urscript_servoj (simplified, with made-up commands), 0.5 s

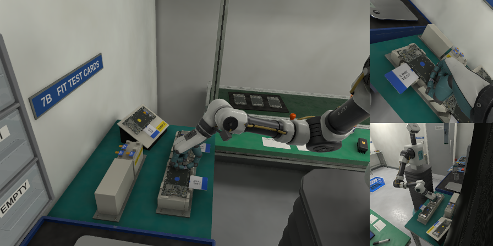R joints -6 37 115 46 -64 -6, 419 -309 46, 2 9 -100, 93 37 5, 1, tips 18 34 106, 19 57 108, 7 44 69, -10 41 61, -22 40 55. Torso joints 418. Base. Camera 342 310 594, 11 -85 -51, -99 -16 4
servoj([-0.1073, 0.6427, 2.0132, 0.8070, -1.1234, -0.1084])
rq_move(251)
set_thumb([0.018, 0.034, 0.106])
set_index([0.019, 0.057, 0.108])
set_middle([0.007, 0.044, 0.069])
set_ring([-0.010, 0.041, 0.061])
set_little([-0.022, 0.040, 0.055])
set_torso([0.418])
set_base([0.000, 0.000, 0.0000])

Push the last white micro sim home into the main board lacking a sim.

servoj([-0.0841, 0.6866, 1.9715, 0.9203, -1.1302, -0.0821])
rq_move(254)
set_thumb([0.018, 0.036, 0.105])
set_index([0.019, 0.054, 0.107])
set_middle([0.007, 0.044, 0.068])
set_ring([-0.010, 0.042, 0.061])
set_little([-0.021, 0.040, 0.055])
